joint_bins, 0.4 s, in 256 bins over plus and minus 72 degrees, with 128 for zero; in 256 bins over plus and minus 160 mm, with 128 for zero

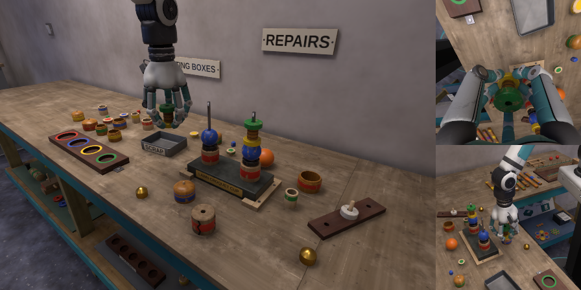R joints -17 26 117 0 37 68, 508 138 162, 0 0 -100, 62 -78 0, 36, tips 0 -25 147, 24 -8 146, 16 22 147, -15 21 147, -25 -8 147. Torso joints 786. Base. Camera 232 -396 387, 57 69 -45, 77 -64 -1

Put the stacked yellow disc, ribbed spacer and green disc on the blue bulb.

139 124 112 127 148 125 35 128 128 128 128 128 128 128 128 128 128 128 128 128 128 128 128 128 128 128
